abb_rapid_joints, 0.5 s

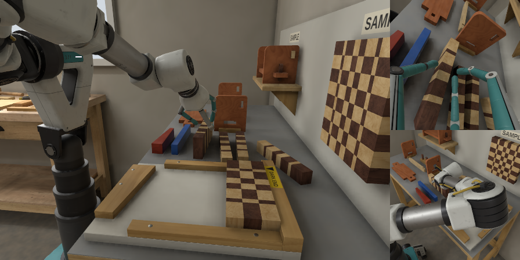R joints 116 36 -121 129 77 -17 100, 492 137 90, 10 74 -66, 99 -3 12, 34, tips 0 -49 199, 9 5 200, -9 5 200. Torso joints 302. Camera 682 -630 324, -28 91 -31, 95 30 -1
MoveAbsJ [115.7,35.6,-121.1,129.3,76.9,-17.5,100.1], vmax, fine, tool0;
g_MoveTo 34.1;
Set_thumb [0.0,-49.0,199.5];
Set_index [9.3,5.3,199.5];
Set_middle [-9.2,5.0,199.7];
Set_torso [302.4];

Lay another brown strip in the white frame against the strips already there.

MoveAbsJ [111.1,36.2,-120.6,128.8,70.4,-18.2,102.5], vmax, fine, tool0;
g_MoveTo 34.2;
Set_thumb [0.0,-48.7,199.6];
Set_index [9.2,5.1,199.6];
Set_middle [-9.3,5.2,199.7];
